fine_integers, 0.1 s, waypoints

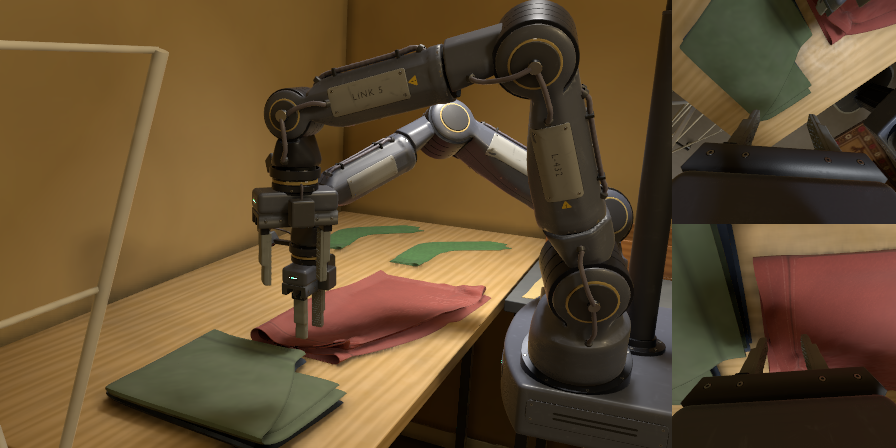R 506 134 47, -1 -4 -100, -9 -100 4, 47. L 441 342 211, 0 -1 -100, -77 -64 1, 68. Base. Camera 50 1183 507, 36 -91 -23, -93 -37 3
50557,13403,4704,31024,-1392,-140,4749,44084,34152,21065,28363,-13345,11,6839,0,0,0

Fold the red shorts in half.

50558,13311,4420,31044,-1268,-100,4749,44139,34086,21152,28370,-13349,3,6839,0,0,0
